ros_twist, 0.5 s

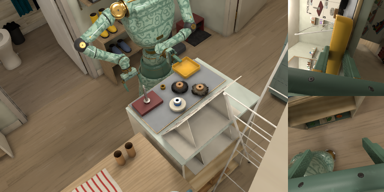R 286 -336 783, 35 3 -94, 9 -100 0, 110. L 440 -36 926, 100 8 0, 0 0 -100, 29. Base. Camera 1481 -746 2113, -61 24 -76, 52 84 -15

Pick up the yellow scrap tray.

right_twist: {linear: {x: 0.000, y: 0.000, z: 0.000}, angular: {x: 0.00, y: 0.00, z: 0.00}}
right_gripper: {position: 0.110}
left_twist: {linear: {x: -0.024, y: 0.126, z: 0.041}, angular: {x: 0.00, y: 0.00, z: 0.00}}
left_gripper: {position: 0.019}
cmd_vel: {linear: {x: 0.000, y: 0.000}, angular: {z: 0.000}}
